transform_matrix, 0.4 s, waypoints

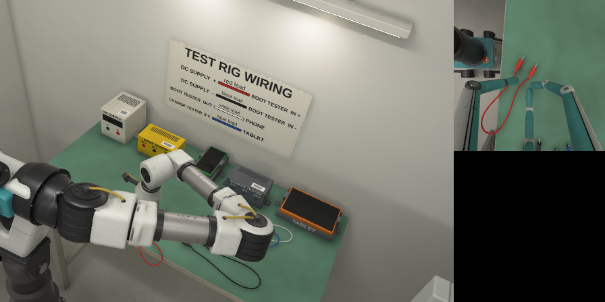R 353 -165 61, 12 23 -96, 88 -47 0, 18, tips 0 -31 199, 6 4 200, -6 4 200. Base. Camera -438 -610 1233, 71 18 -68, 37 -91 16
matrix: 0.453 0.883 0.123 0.353 0.852 -0.470 0.232 -0.165 0.262 -0.001 -0.965 0.061; gripper: 0.018; thumb: 0.000 -0.031 0.199; index: 0.006 0.004 0.200; middle: -0.006 0.004 0.200
base: 0.000 0.000 0.000

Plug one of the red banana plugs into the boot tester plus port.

matrix: 0.437 0.892 0.116 0.374 0.860 -0.453 0.235 -0.143 0.263 -0.003 -0.965 0.012; gripper: 0.017; thumb: 0.000 -0.032 0.200
